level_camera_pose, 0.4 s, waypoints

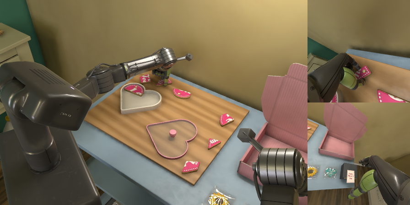R 293 615 373, 0 100 1, 88 -1 47, 96, tips 15 -12 123, 21 106 124, 4 106 125, -13 107 122, -28 104 102. L 37 874 1153, 0 100 0, 24 0 -97, 19, tips 15 -21 125, 15 -67 125, 6 -44 71, -10 -40 63, -21 -39 57. Base. Camera 903, -1 66 75, 100 1 0
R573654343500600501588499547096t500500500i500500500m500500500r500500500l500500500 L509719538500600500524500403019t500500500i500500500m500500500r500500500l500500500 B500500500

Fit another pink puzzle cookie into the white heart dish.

L507714536501600498515498401004t501490498i501508498m500500495r500500495l500500497
